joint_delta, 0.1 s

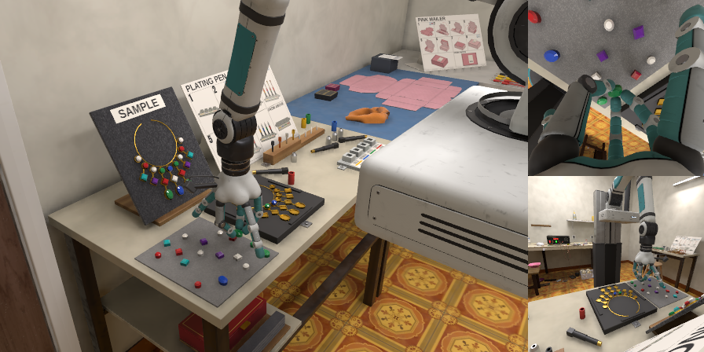R joints 4 64 97 0 19 90, 566 -36 800, 0 0 -100, -8 -100 0, 16, tips 0 -16 146, 106 -34 135, 9 12 147, -10 13 147, -106 -34 135. Torso joints 832. Base. Camera -3 551 1371, 57 -68 -47, -77 -64 0

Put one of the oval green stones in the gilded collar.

R556501496500503429485t500502499i500500500m498498498r501498499l500499500 B500500500
